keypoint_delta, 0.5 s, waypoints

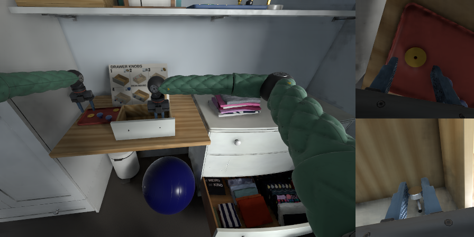R -99 466 633, 0 100 0, 99 0 13, 22. L -577 478 765, 0 100 0, 95 0 31, 54. Base. Camera 534, 0 58 81, 100 0 0

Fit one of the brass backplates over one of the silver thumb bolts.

R501501488522499502478499497 L501538501501500501501500501 B500500500
